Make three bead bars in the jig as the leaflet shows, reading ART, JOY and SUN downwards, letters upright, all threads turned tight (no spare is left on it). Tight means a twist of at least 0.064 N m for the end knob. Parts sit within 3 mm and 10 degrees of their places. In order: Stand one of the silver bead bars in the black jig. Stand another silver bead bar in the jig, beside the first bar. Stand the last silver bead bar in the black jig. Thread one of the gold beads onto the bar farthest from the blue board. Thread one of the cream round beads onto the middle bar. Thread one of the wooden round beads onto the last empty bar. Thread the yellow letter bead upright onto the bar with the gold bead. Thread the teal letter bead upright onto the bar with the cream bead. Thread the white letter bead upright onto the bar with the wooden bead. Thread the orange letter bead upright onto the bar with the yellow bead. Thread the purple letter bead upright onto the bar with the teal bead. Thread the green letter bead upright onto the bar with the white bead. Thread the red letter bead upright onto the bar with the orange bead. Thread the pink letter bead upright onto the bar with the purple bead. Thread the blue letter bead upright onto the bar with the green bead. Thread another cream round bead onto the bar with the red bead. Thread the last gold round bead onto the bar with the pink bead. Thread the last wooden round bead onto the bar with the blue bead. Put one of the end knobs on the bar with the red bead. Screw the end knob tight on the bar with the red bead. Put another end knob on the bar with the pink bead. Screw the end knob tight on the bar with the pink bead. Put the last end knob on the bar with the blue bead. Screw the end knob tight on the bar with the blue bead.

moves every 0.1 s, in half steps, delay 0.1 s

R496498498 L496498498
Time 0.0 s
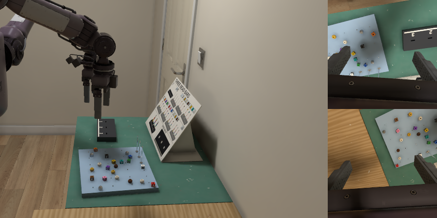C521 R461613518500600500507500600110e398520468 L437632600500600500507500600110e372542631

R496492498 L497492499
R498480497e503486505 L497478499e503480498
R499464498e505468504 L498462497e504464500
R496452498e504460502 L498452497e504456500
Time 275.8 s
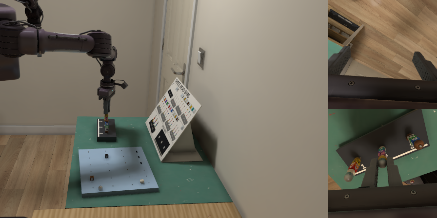C521 R447668649500600500472500404015e447571580 L343618711500600499439500579110e273528692

R500498496500590500500e499502506
R501498497500554500500
R499498498500520500500
hold
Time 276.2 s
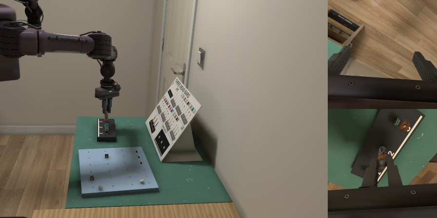C521 R447668649500600500427500431014e447572580 L343618711500600499439500579110e273528691

hold
R499498498500530500500e496494505
R500498496500556500500e498496508
R500498496500542500500
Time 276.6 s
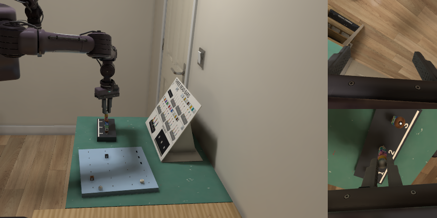C521 R447668649500600500418500443015e447572580 L343618711500600499439500579110e273528692

hold
hold
hold
R499500498500502500510
hold
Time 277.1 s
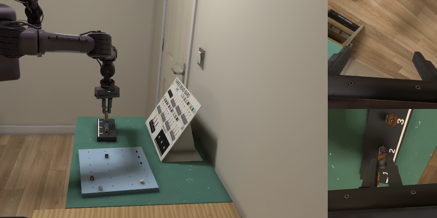C521 R447668649500600500411500454015e447572580 L343618711500600499439500579110e273528691

hold
hold
hold
hold
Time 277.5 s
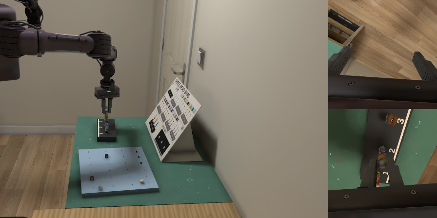C521 R447668649500600500411500454024e447572581 L343618711500600499439500579110e273528692

R500494496
R500474496e500476504
R500456493e502458496 Le507496503
R501456471e512464474
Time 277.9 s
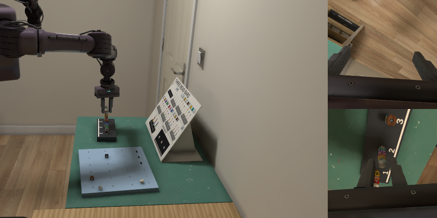C521 R447666649500600500411500455025e447570580 L343618711500600499439500579110e273528692

R503470444e517464452
R509490412e521470428
R511508389e521486412
R510520380e518500397
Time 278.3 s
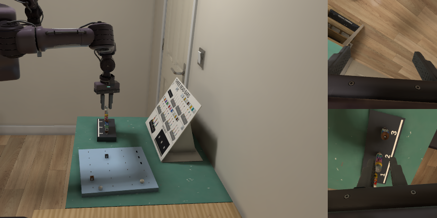C521 R449660638500600500411500455025e451562569 L343618712500600499439501579110e273528691

R509520382 Le503504505
R509520382500502500500
R510520380
R510518380
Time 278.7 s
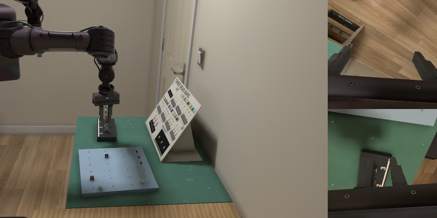C521 R451664612500600500411500455025e453563545 L343618711500600499439501579110e273529692

R509520379
R509520379
R510518380
R510518383
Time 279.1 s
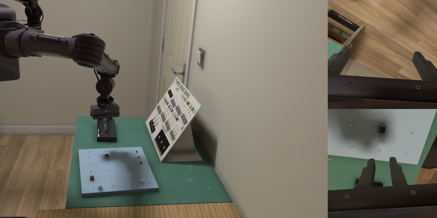C521 R454669585500600500410500455025e447565520 L343618711500600499439501579110e273528692

R509516382
R508516380
R509516382
R511516382
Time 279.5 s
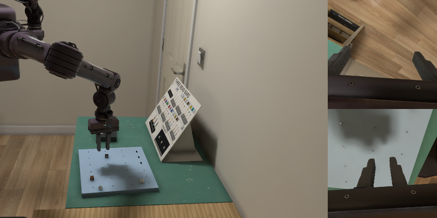C521 R457673559500600500410500455025e433569498 L343618711500600499439500579110e273528692

R511516382
R508516389
R507516397
R506522419
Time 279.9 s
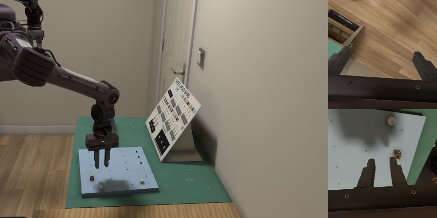C521 R460677533500600500410500455025e416571485 L343618711500600499439500579110e274528692

R505528443
R503528467
R500522486
R497510495
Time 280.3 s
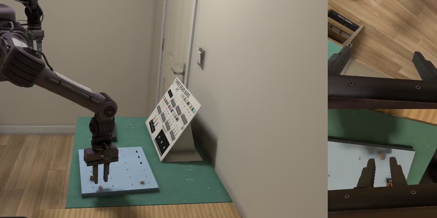C521 R461683520500600500411500455025e413571483 L343618711500600500439500579110e274528692

R497502499
hold
R497498499
R497500499
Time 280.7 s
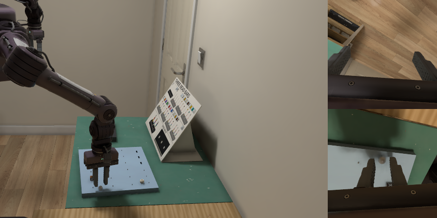C521 R461684519500600500411500455025e413570483 L343618711500600500439500579110e274528692

R498508501
R498518501
R498520501
R498516501
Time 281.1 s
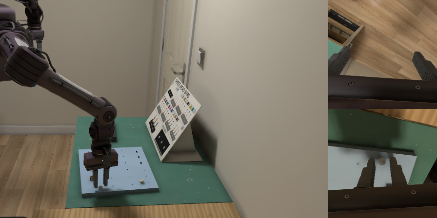C521 R461686519500600500411500455025e415570484 L343618711500600500439500579110e274528692

R498508501
hold
hold
hold
hold
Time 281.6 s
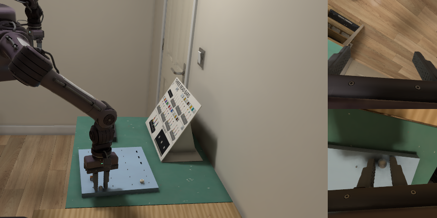C521 R461689519500600500410500455025e416570485 L343618711500600500439500579110e274528692

hold
R497498502
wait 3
R499500498500500500475
hold
